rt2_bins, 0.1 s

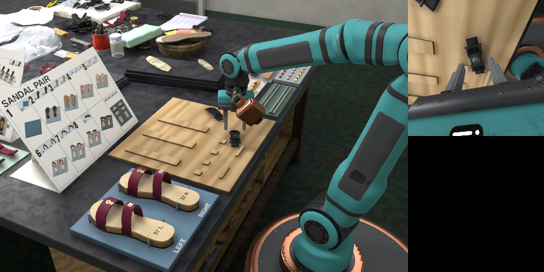R 414 -115 61, 0 0 -100, -92 -39 0, 48. Camera -9 988 805, 36 -75 -55, -90 -43 -1

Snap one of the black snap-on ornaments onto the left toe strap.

0 127 128 122 128 128 128 143
